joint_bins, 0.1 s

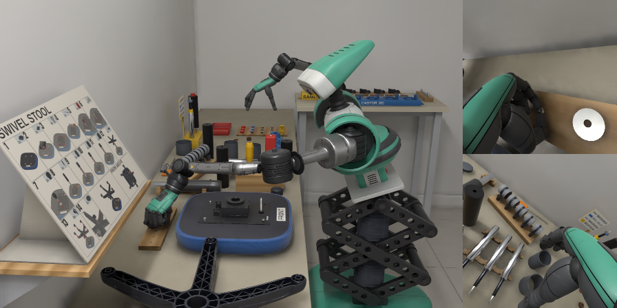R joints 41 105 19 134 102 -82 47, 425 -265 283, 0 0 -100, 100 0 0, 96, tips 15 -12 123, 21 106 124, 4 106 125, -13 107 122, -28 104 102. L joints 106 40 -96 63 55 -70 77, 744 352 12, 0 0 -100, -71 -71 0, 1, tips 17 -34 106, 19 -56 108, 6 -43 69, -10 -41 62, -22 -39 56. Torso joints 93. Base. Camera 334 1804 777, 10 -94 -32, -99 -10 -2

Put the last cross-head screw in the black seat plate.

128 128 128 128 128 128 128 255 128 128 128 128 128 128 128 128 128 128 128 128 128 128 128 129 128 128 128 128 127 127 0 128 128 128 128 128 128 128 128 128 128 128 128 128 128 128 128 128 128 128
